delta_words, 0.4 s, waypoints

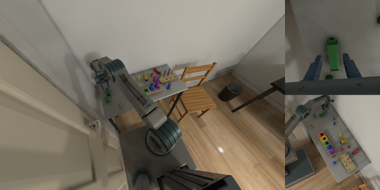R -346 710 583, 6 99 -13, 92 0 38, 44. Base. Head -19 55. Camera 774, 0 82 57, 100 0 0

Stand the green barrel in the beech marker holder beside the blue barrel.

R right 2 down 48
